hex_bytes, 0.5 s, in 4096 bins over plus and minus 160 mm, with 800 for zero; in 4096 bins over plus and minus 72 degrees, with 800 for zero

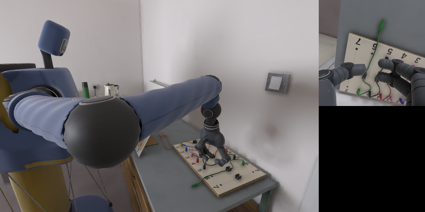R 241 448 591, 15 98 11, -60 0 80, 23, tips 0 -23 158, 15 22 160, -15 22 160. Base. Camera 566, 0 29 96, 100 1 0

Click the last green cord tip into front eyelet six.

B718C08DE8288E1995D9E800800800800800800800800800800800800
